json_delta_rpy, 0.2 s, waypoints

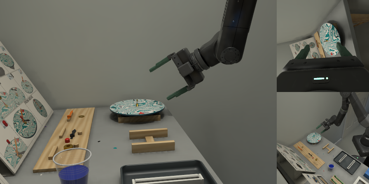R 547 -257 110, 83 15 -53, -52 -12 -85, 94. Camera 183 490 275, 51 -83 -23, -86 -51 -3

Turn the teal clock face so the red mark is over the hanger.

{"arm": {"position": {"x": 17.9, "y": 5.1, "z": -1.6}, "rotation": {"roll": -5.1, "pitch": 13.4, "yaw": -12.7}, "grip": 1.00}}
